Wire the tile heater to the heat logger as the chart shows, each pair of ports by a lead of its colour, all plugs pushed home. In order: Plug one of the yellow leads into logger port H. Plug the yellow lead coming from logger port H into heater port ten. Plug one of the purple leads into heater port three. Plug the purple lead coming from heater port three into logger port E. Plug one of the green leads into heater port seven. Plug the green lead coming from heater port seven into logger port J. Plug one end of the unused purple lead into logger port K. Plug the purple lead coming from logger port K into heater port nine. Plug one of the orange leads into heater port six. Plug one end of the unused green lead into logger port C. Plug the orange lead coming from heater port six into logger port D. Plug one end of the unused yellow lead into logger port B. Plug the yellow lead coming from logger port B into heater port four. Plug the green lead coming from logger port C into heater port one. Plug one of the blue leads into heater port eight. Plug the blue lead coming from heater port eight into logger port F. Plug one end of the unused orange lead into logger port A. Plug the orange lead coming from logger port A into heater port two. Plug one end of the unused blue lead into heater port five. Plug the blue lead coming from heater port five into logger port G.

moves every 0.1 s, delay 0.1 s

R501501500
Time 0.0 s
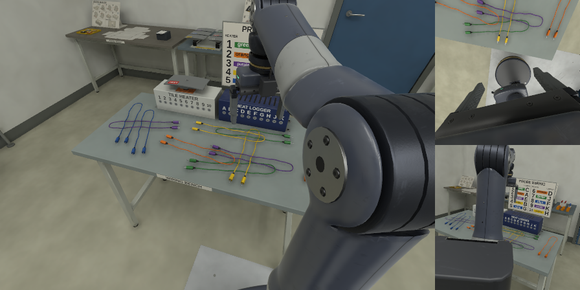C542 R525578364500600500598500518110e531530279 E490542

B501502499
R500501499 B505507495
B510515489
B515522484
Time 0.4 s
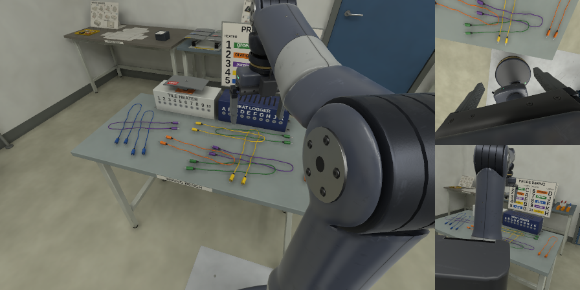C542 R525578364500600500598500518110e531530280 E490542

B520529479
B524534474
B528539471
B531544468
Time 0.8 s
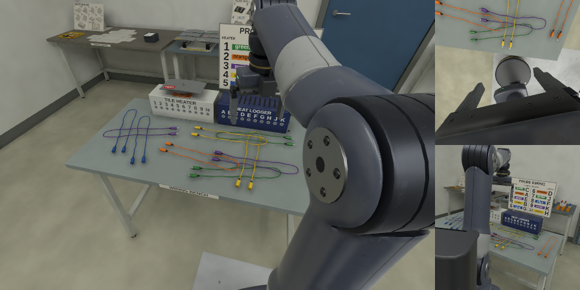C542 R525578364500600500598500518110e533530278 E490542

B534549464
B537552461
B539554459
B540556458
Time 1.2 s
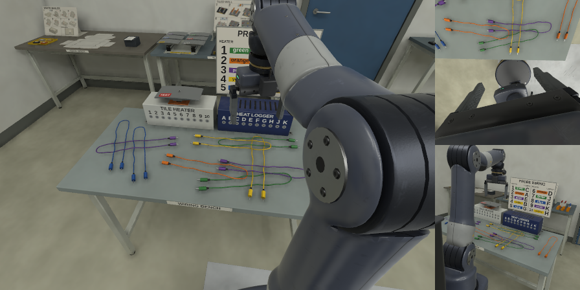C542 R525578364500600500598500518110e534530278 E490542

B541556458
B540555459
B539554459
B537552461
